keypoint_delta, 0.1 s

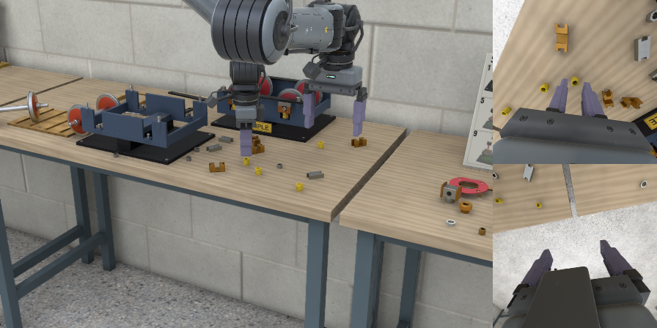R 175 428 1215, 0 100 0, 88 0 -48, 94. L -3 593 1504, 0 100 -1, -3 1 100, 29. Base. Camera 638, 0 39 92, 100 0 0

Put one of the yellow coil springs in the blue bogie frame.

R500500500 L500519501501500500501500500
